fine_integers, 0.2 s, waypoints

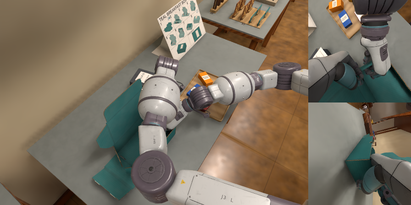R 755 75 29, 67 8 -74, -10 99 1, 3, tips 23 52 150, 29 75 154, 5 76 155. L 784 100 109, 2 71 -70, -19 69 70, 0, tips 21 -49 153, 30 -65 154, 6 -63 154. Base. Camera 375 533 942, 42 -45 -79, -73 -68 1
75490,7542,2906,-1211,24005,604,345,2269,5161,14998,2893,7488,15399,498,7605,15536,78427,9992,10894,-2524,28060,11708,0,2088,-4929,15276,2972,-6468,15434,572,-6308,15409,0,0,0

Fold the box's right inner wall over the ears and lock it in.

75520,7543,2904,-1209,24023,594,0,2211,7277,14076,2969,5559,14641,633,6686,15125,78430,9988,10542,-2525,28064,11710,0,2129,-5149,15201,2946,-6226,15407,575,-6251,15356,0,-13,-3
